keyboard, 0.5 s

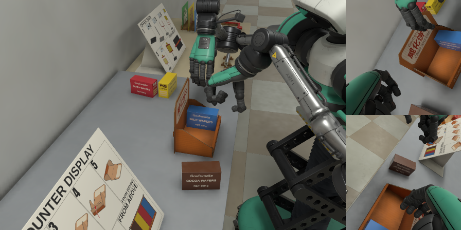R 118 465 933, 12 98 17, -28 20 -94, 59, tips 15 9 125, 21 84 126, 4 84 126, -13 84 122, -28 87 109. L 131 443 695, -3 99 -16, 77 -8 -63, 29, tips 16 -16 107, 16 -77 107, 6 -44 74, -10 -41 66, -21 -39 60. Base. Camera 683, 0 55 83, 100 1 0

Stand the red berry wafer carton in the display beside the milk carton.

R> a79 r26 w90 k3 e3 j1 L> x1
